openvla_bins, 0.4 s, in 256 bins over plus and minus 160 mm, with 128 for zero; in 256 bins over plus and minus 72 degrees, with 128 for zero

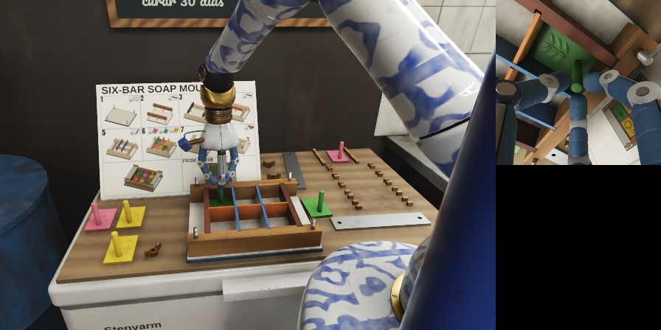R -66 37 775, -1 90 43, -21 -42 88, 15, tips 0 -18 146, 12 7 145, -12 7 145. Base. Camera 1336, 1 -89 -46

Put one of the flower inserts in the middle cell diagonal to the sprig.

113 108 113 128 134 131 40 128 128 129 130 129 129 126 129 129 128 128 128
